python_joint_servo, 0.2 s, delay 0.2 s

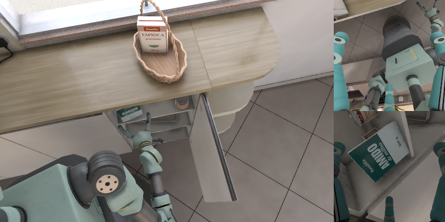R joints -44 6 26 133 48 -43 -127, 277 -359 894, 85 -4 -53, -22 88 -42, 142, tips 0 -86 144, 74 43 144, -74 43 144. L joints 162 -4 -119 48 -90 164 -112, 313 -19 1571, 0 0 -100, 0 -100 0, 142, tips 0 82 147, 71 -41 147, -71 -41 147. Torso joints 486. Camera -118 -344 1956, 35 -16 -92, -47 -88 -2
right.servo_j([-0.770, 0.109, 0.447, 2.325, 0.843, -0.744, -2.218])
right.gripper.move(0.142)
right.move_thumb(0.000, -0.086, 0.144)
right.move_index(0.074, 0.043, 0.144)
right.move_middle(-0.074, 0.043, 0.144)
left.servo_j([2.828, -0.076, -2.075, 0.843, -1.570, 2.867, -1.949])
left.gripper.move(0.142)
left.move_thumb(0.000, 0.082, 0.147)
left.move_index(0.071, -0.041, 0.147)
left.move_middle(-0.071, -0.041, 0.147)
torso.move(0.486)

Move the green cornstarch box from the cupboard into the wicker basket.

right.servo_j([-0.588, 0.086, 0.393, 2.159, 0.806, -0.578, -2.355])
left.servo_j([2.829, -0.078, -2.076, 0.841, -1.571, 2.868, -1.950])
